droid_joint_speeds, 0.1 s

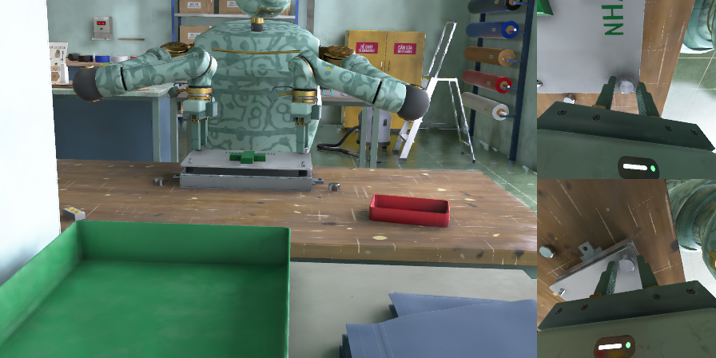R joints 92 40 -76 140 -136 126 158, 350 -135 77, -1 0 -100, -97 24 1, 36. L joints 85 39 -69 141 137 -136 -135, 350 140 76, 1 0 -100, -97 23 -1, 36. Torso joints 203. Base. Camera 1954 113 377, -97 -4 -24, -4 100 2

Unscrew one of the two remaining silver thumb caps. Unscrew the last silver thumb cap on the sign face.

[0.00, -0.01, 0.00, 0.01, 0.00, 0.01, 0.01, 1.00, 0.01, 0.00, 0.00, 0.01, 0.00, 0.01, 0.01, 1.00, 0.000, 0.000, 0.000, 0.00]
